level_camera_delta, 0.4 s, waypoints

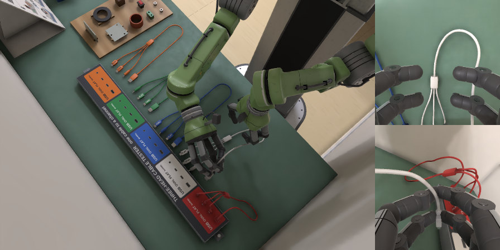R 131 905 220, 39 22 -90, -72 -53 -44, 0, tips 18 -3 144, 18 5 146, -18 9 147, -18 -7 147. L 223 908 349, -1 100 1, 51 1 -86, 32, tips 18 24 131, 18 -24 130, -18 -24 131, -18 24 131. Base. Camera 980, 6 93 36, 100 -6 0

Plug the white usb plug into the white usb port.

R498500503501500500500t500538467i500448442m500444441r500555441 L498511504500501499501t500500500i500500500m500500500r500501500 B500500500
